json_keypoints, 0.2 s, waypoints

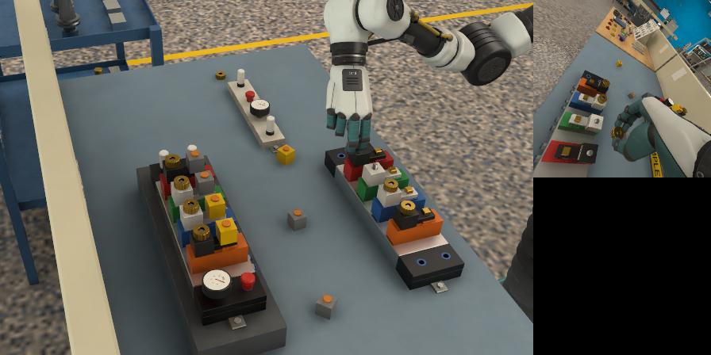R 606 -285 146, 0 0 -100, 58 82 0, 16, tips 15 30 124, 25 62 126, 6 61 125, -10 43 56, -22 42 51. Base. Camera 1331 375 858, -48 -60 -64, -80 60 3
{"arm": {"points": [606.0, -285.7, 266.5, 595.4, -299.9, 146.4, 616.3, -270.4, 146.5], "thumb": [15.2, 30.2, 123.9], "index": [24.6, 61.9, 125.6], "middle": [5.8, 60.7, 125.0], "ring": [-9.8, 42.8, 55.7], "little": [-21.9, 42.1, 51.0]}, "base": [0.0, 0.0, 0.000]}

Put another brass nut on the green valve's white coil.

{"arm": {"points": [606.2, -286.3, 266.4, 600.1, -294.2, 146.4, 612.3, -276.9, 146.5], "thumb": [17.2, 49.2, 117.6], "index": [22.2, 49.9, 121.6], "middle": [5.5, 52.2, 121.5], "ring": [-10.6, 42.5, 55.7], "little": [-21.6, 42.1, 51.1]}, "base": [-32.1, 4.3, 0.042]}
